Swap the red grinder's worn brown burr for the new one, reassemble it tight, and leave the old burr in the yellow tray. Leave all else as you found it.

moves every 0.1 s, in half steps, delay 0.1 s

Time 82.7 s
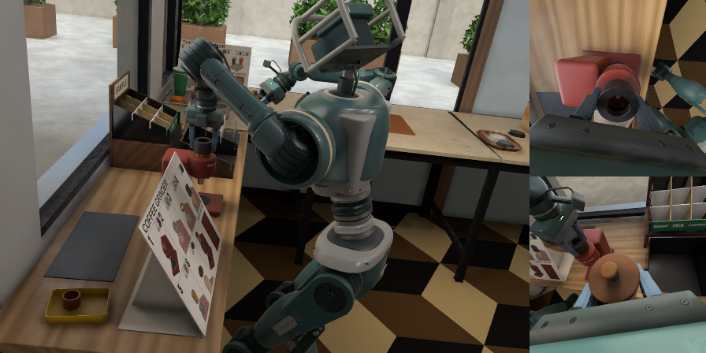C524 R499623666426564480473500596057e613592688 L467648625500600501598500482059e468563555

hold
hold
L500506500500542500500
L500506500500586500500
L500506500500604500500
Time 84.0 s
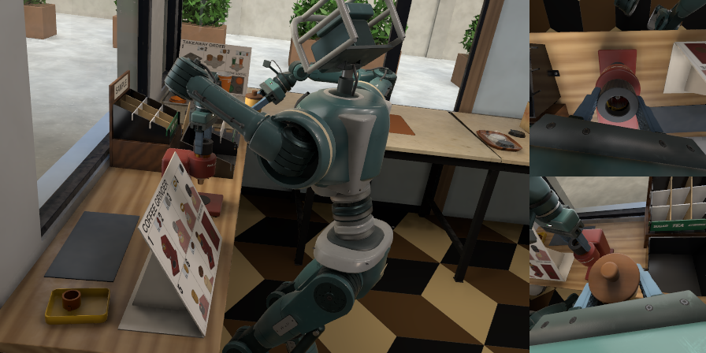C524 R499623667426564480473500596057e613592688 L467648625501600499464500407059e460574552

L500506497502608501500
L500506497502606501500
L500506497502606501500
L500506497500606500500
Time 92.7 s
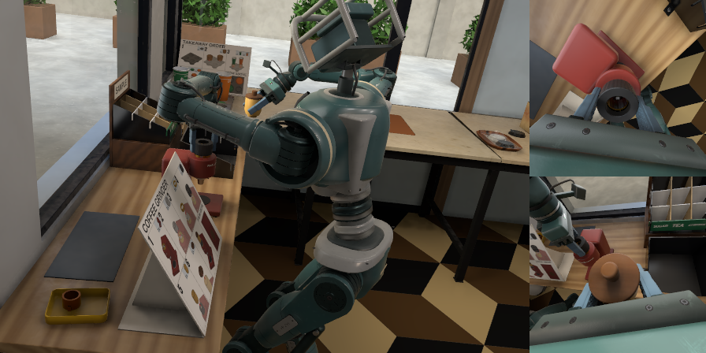C524 R499623667426564480473500596057e613592688 L468649625499600500593500536058e455589551

hold
hold
L498500499500498500511
hold
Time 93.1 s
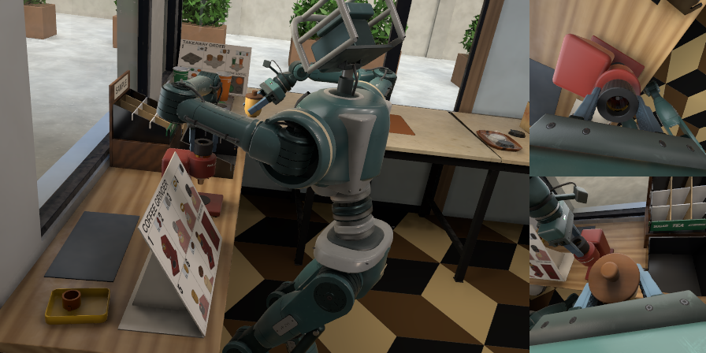C524 R499623667426564480473500596057e613592688 L468649625499600500597500525058e455589551

L498500499501500498500
hold
L500500500500492500500
L502500501500454500500
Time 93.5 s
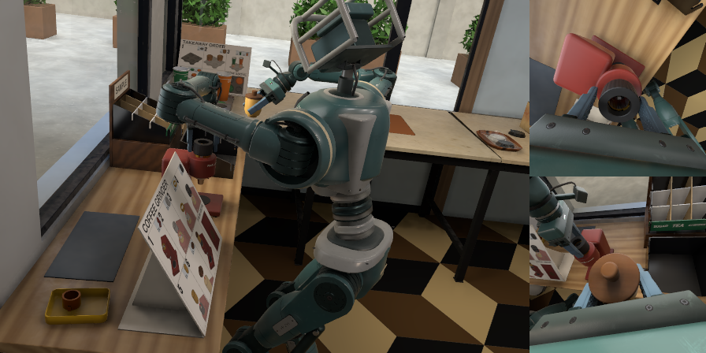C524 R498623666426564480473500596057e613592688 L467649625500600501597500525069e455589550

L502500501500414500500
L500500500501394498500e503484500
L500500500501390498500
L500500500500388500500
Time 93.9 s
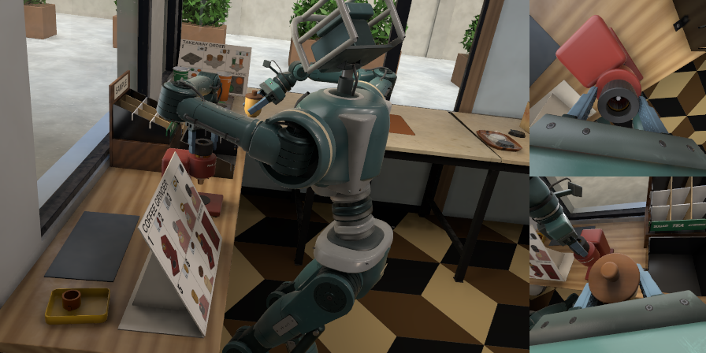C524 R498623666426564480473500596057e613592688 L467649625500600501571500571069e456588550

L500498500500388500500
L500500500500388500500
L500500500501390498500
L500500500501390498500
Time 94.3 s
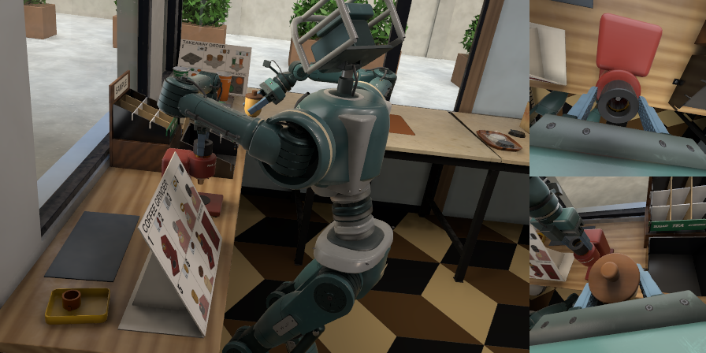C524 R499623666426564480473500596057e613592688 L467649625499600500496500600069e456585551

L501500498500390500500
L501500498500390500500e505484504
L500500500500390500500
L500500500501388498500
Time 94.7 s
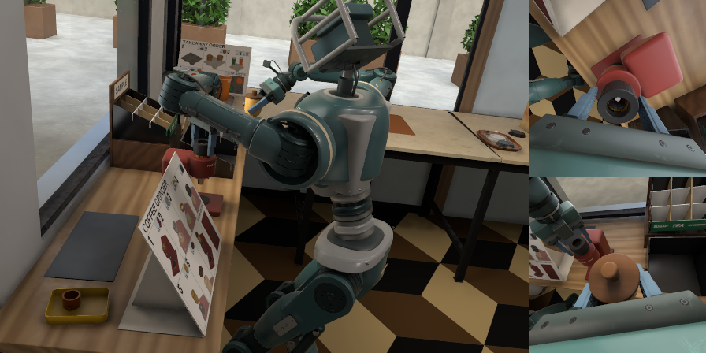C524 R498623666426564480473500596057e613592688 L467649625499600500424500565069e457583551

L500500500501388498500
L500500500500390500500e508480503
L500500500500390500500
L502498501500388500500
